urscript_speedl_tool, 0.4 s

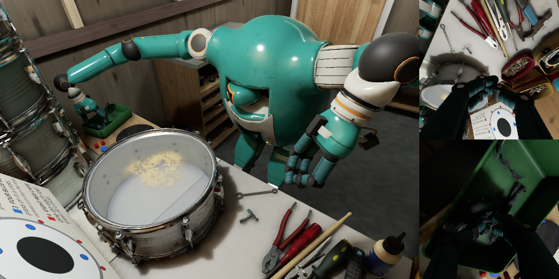R -539 594 861, 26 96 7, 93 -27 26, 8, tips 0 -14 145, 12 11 147, -12 12 146. L 137 350 288, -40 91 -7, 2 -6 -100, 0, tips 0 -1 139, 12 7 141, -12 1 145. Base. Camera 1378, -5 64 77, 100 7 0

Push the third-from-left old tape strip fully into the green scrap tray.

speedl(in_tool([0.000, -0.002, 0.006, 0.00, 0.00, 0.00]), a=5) # right
rq_move(236) # right
set_thumb([0.000, 0.000, 0.000]) # right
set_index([0.000, 0.000, 0.000]) # right
set_middle([0.000, 0.000, 0.000]) # right
speedl(in_tool([0.000, 0.000, 0.000, 0.00, 0.00, 0.00]), a=5) # left
rq_move(255) # left
set_thumb([0.000, 0.000, 0.000]) # left
set_index([0.000, 0.000, 0.000]) # left
set_middle([0.000, 0.000, 0.000]) # left
set_base([0.000, 0.000, 0.000])
